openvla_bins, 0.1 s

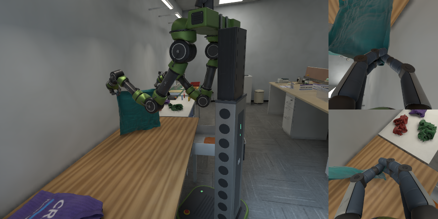R -56 -198 1637, -32 49 81, 88 -17 45, 0, tips 0 -5 145, 12 -2 146, -12 4 147. L -379 -127 1469, 8 44 89, -99 12 3, 0, tips 0 2 144, 12 0 146, -12 -4 147. Base. Camera 1411, -6 -96 -27

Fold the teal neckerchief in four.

133 135 122 126 129 127 0 128 128 128 128 128 128 128 128 128 132 135 122 126 128 128 0 128 128 128 128 128 128 128 128 128 128 128 128
